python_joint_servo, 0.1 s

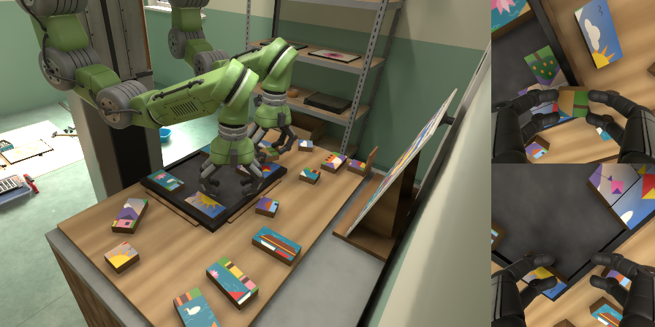R joints -12 1 55 60 112 158 79, 523 -104 896, -1 0 -100, 71 70 -1, 47, tips 18 -32 131, 18 32 130, -18 32 130, -18 -31 130. L joints -16 -9 73 50 61 -149 -40, 505 79 909, 1 0 -100, 44 90 0, 38, tips 18 27 130, 18 -27 130, -18 -27 130, -18 26 130. Torso joints 693. Base. Camera 858 -512 1323, -49 68 -55, 79 61 5
right.servo_j([-0.208, 0.015, 0.968, 1.040, 1.948, 2.751, 1.380])
right.gripper.move(0.047)
right.move_thumb(0.018, -0.032, 0.131)
right.move_index(0.018, 0.032, 0.130)
right.move_middle(-0.018, 0.032, 0.130)
right.move_ring(-0.018, -0.031, 0.130)
left.servo_j([-0.272, -0.151, 1.269, 0.866, 1.058, -2.592, -0.698])
left.gripper.move(0.038)
left.move_thumb(0.018, 0.027, 0.130)
left.move_index(0.018, -0.027, 0.130)
left.move_middle(-0.018, -0.027, 0.130)
left.move_ring(-0.018, 0.026, 0.130)
torso.move(0.693)
base.move(0.000, 0.000, 0.000)

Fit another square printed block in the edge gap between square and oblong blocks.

right.servo_j([-0.225, 0.215, 0.792, 1.016, 1.966, 2.728, 1.607])
right.gripper.move(0.048)
right.move_middle(-0.018, 0.031, 0.130)
left.servo_j([-0.322, -0.389, 1.464, 0.917, 1.095, -2.631, -1.076])
left.gripper.move(0.023)
left.move_thumb(0.018, 0.022, 0.129)
left.move_index(0.018, -0.020, 0.128)
left.move_middle(-0.018, -0.019, 0.128)
left.move_ring(-0.018, 0.020, 0.128)
torso.move(0.686)
